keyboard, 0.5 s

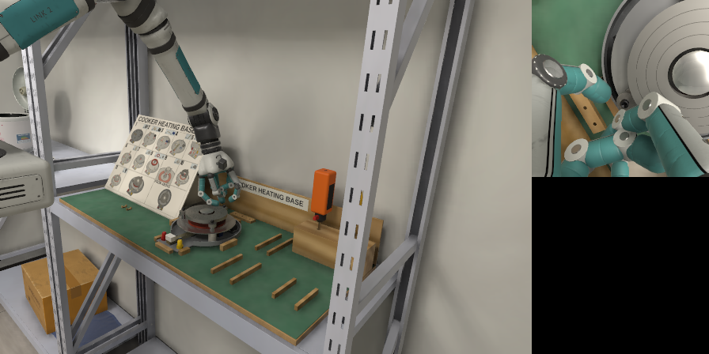R -97 361 963, 29 95 -13, -79 31 52, 42, tips 0 -26 134, -14 5 113, 14 20 139, -22 30 142, 21 7 88. Base. Camera 451, 2 28 96, 100 -6 0

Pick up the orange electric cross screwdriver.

> a6 r21 w2 z9 thumb 0 -3 4 middle 6 6 4 ring 3 -2 1
